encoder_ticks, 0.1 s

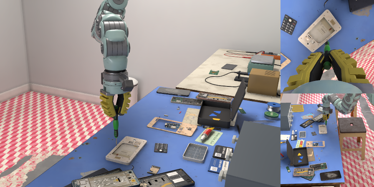R joints 47 8 14 21 26 -37 160, 427 -323 125, 1 -1 -100, -50 -87 0, 7. Torso joints 723. Camera 824 -1044 472, -38 86 -33, 91 41 3
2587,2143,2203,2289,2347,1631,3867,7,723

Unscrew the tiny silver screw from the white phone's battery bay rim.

2588,2142,2203,2291,2348,1630,3867,1,723
